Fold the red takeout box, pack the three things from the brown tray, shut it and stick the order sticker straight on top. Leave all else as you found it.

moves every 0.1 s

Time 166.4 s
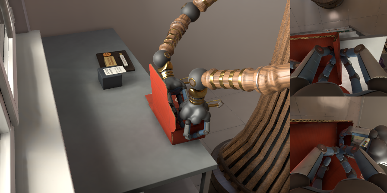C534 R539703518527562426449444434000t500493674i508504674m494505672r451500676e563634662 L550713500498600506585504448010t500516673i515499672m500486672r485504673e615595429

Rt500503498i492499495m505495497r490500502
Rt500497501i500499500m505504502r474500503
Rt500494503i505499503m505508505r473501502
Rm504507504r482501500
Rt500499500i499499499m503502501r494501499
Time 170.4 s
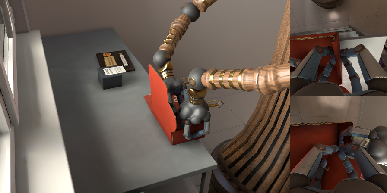C534 R539703518528562426449445434008t500486677i513503677m498514676r425499680e563634661 L549713500498600506585504448010t500516673i515499672m500486672r485504673e615595429

Rt500518489i474499482m501474483r529501496
Rt500518488i473500480m501474481r531501495
Rt500510494i482499488m504486491r510501499
Rt500503498i492498495m505496498r488500502 Lr521480484
Rt500497501i500498500m505505503r474500503
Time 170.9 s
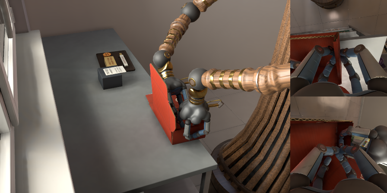C534 R539703518528562426449445434000t500491674i509504674m494505672r445499678e563634661 L550713500498600506585504447010t500516673i515499672m500486672r485504673e615595429

Rt500494503i505498503m505509505r472500502
hold
Rt500501500i497499499m503501501r496501500 Lr520480485
Rt500512493i483500489m501485490r517501498
Rt500520487i473500479m501474480r532501494
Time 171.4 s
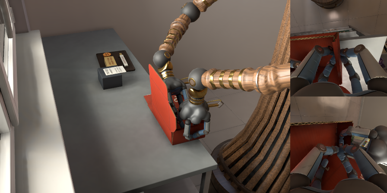C534 R539703518527562426449444434000t500491674i509503675m495507672r436500679e563634662 L549713500498600505585504448010t500516673i515499672m500487672r485504673e615595429

Rt500515490i478500483m502480485r523501496
Rt500506496i488499492m504492495r501500501
Rt500499500i497498498m505501501r481500504
Rt500494503i505499503m505509505r471500503
Rt500494503i505499503m504510506r477501501
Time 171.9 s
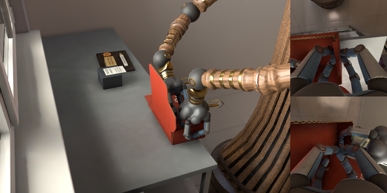C534 R539703518528562426449445434000t500490675i511504675m495507672r435499680e563634661 L550713500498600506585504447010t500516673i515499672m500486672r485504673e615595429

hold
Rt500507497i490500494m501492495r508501499
Rt500517490i477499484m501477484r525501496
Rt500519488i473499480m501473480r531501495
Rt500512491i479499485m503482487r517500497
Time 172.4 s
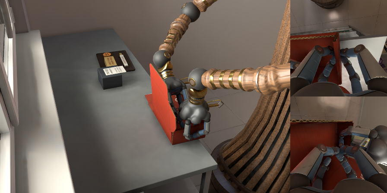C534 R539703518527562426449444434000t500493674i508505673m493505671r447500677e563634662 L550713500498600506585504448010t500516673i515499672m500486672r485504673e615595429

Rt500506497i489498493m505492496r495500502
Rt500499500i497498499m505501501r479500504
Rt500495503i504499503m502508505r473500503
R501498502t500494502i506499502m502510504r487501502
R502498503t500490503i511499503m502514505r517501502
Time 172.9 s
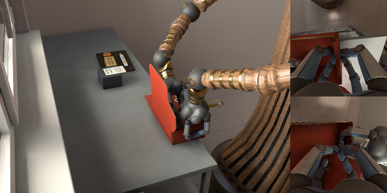C534 R539703518528562426449445434004t500488676i512505676m494511674r431499680e563634662 L549713500498600506585504448010t500516673i515499672m500486672r485504673e615595429

R503498504t500488502i514498503m504515504r534501501
R505497504t500490502i512498503m504512504r539500499
Ri506498501m503506502r532500496
R502499501r517500497
Ri500499500r506500498
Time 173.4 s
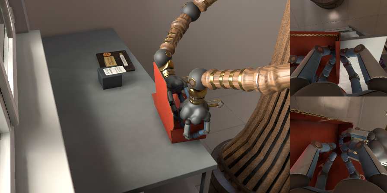C534 R541702519528562426449444434031t500475679i525502679m499526679r476500679e564634663 L550713500499600506585504447010t500516673i516500672m502486672r486502673e615595429

Rm500499500
Rt500501500i499499500 Lm491518487
Ri499499500m501499500
hold
hold
Ri499499500m500499500
hold
Li482515488
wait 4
L501501500500499501500
L501501500500498501500i482514488m490519487
L501501499500497500500
